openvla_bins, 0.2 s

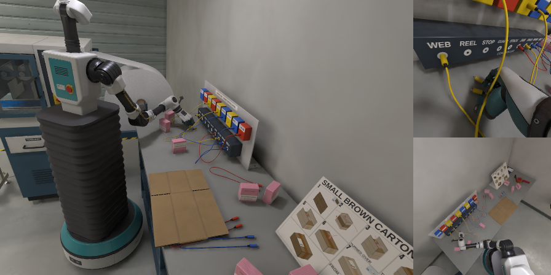R -138 -95 1718, 6 71 70, 88 29 -37, 14, tips 18 26 106, 18 67 108, 6 43 74, -10 40 66, -22 39 60. Base. Camera 764, 9 -88 -47

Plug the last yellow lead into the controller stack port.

131 136 131 128 128 128 37 128 128 128 128 128 128 128 128 128 128 128 128 128 128 128 128 128 128
